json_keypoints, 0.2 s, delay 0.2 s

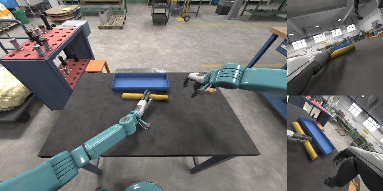R 560 -230 932, 10 2 -99, 95 29 10, 56, tips 15 11 125, 21 82 126, 4 82 125. L 559 -28 767, 41 -46 -79, -88 3 -47, 31, tips 55 -104 74, 27 -144 97, 6 -156 99. Base. Head 1 49. Camera 147 1 1357, 66 1 -75, 1 -100 0
{"right": {"points": [547.7, -232.8, 1051.7, 523.6, -241.2, 928.5, 595.5, -219.1, 936.1], "thumb": [15.4, 11.3, 124.8], "index": [21.0, 82.1, 125.5], "middle": [3.7, 81.8, 125.4]}, "left": {"points": [510.5, 26.9, 862.2, 536.8, -27.0, 755.2, 581.5, -28.5, 779.0], "thumb": [55.1, -103.9, 73.9], "index": [26.7, -143.5, 96.5], "middle": [6.0, -155.6, 99.2]}, "base": [0.0, 0.0, 0.000], "head": [0.012, 0.850]}

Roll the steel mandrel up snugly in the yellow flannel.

{"right": {"points": [547.9, -233.0, 1052.0, 523.8, -241.4, 928.8, 595.7, -219.3, 936.4], "thumb": [15.4, 12.1, 124.6], "index": [21.0, 82.0, 125.7], "middle": [3.7, 81.9, 125.4]}, "left": {"points": [518.5, 35.5, 909.3, 544.7, -18.6, 802.6, 587.7, -19.8, 824.8], "thumb": [55.2, -103.8, 73.9], "index": [27.1, -142.7, 97.3], "middle": [3.8, -152.3, 103.2]}, "base": [0.0, 0.1, 0.000], "head": [0.014, 0.849]}
